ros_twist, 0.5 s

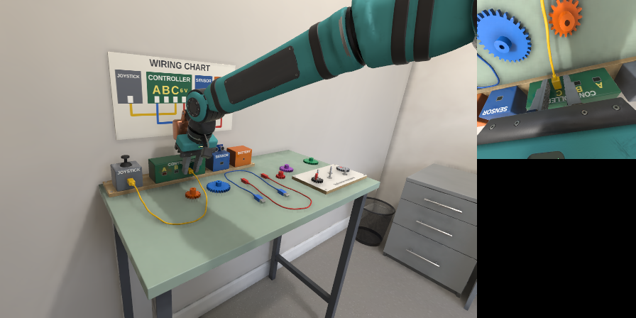R 806 264 50, 38 7 -92, -18 98 0, 27. Camera 129 471 328, 83 -46 -32, -46 -88 7

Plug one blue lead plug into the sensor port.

twist: {linear: {x: -0.055, y: -0.040, z: 0.060}, angular: {x: 0.00, y: 0.00, z: 0.32}}
gripper: {position: 0.033}
